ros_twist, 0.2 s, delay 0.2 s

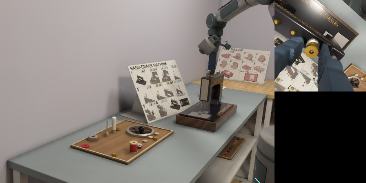R 306 -521 255, 0 1 -100, 8 100 1, 34. Base. Camera 498 1157 521, 10 -97 -23, -99 -11 5

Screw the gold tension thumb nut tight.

twist: {linear: {x: -0.026, y: -0.021, z: -0.001}, angular: {x: 0.00, y: -0.02, z: 2.22}}
gripper: {position: 0.034}
cmd_vel: {linear: {x: 0.000, y: 0.000}, angular: {z: 0.00}}
